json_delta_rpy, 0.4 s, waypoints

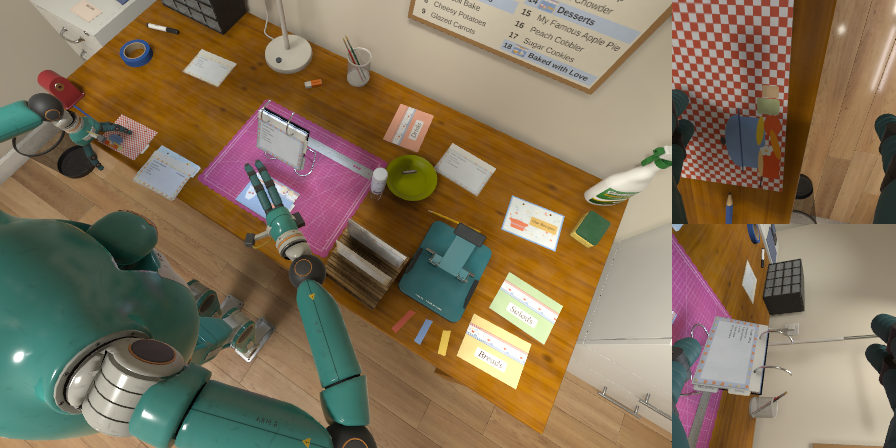R 395 -125 284, 44 88 -15, 17 8 98, 120, tips 0 -69 145, 12 68 146, -12 68 146. L 312 518 17, 14 0 -99, -99 -8 -14, 126, tips 0 75 145, 12 -74 146, -12 -74 146. Base. Camera 218 -458 948, 28 20 -94, 55 -83 -1

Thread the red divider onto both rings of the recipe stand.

{"right": {"grip": 0.96, "thumb": {"thumb_x": 0.0, "thumb_y": 0.1, "thumb_z": 0.0}, "index": {"index_x": 0.0, "index_y": -0.9, "index_z": 0.3}, "middle": {"middle_x": 0.0, "middle_y": 0.3, "middle_z": -0.1}}, "left": {"position": {"x": 14.3, "y": 0.8, "z": -16.5}, "rotation": {"roll": 0.5, "pitch": -7.1, "yaw": 0.2}, "thumb": {"thumb_x": 0.0, "thumb_y": -0.1, "thumb_z": 0.1}, "index": {"index_x": 0.0, "index_y": 0.1, "index_z": 0.1}, "middle": {"middle_x": 0.0, "middle_y": -0.1, "middle_z": 0.0}}}
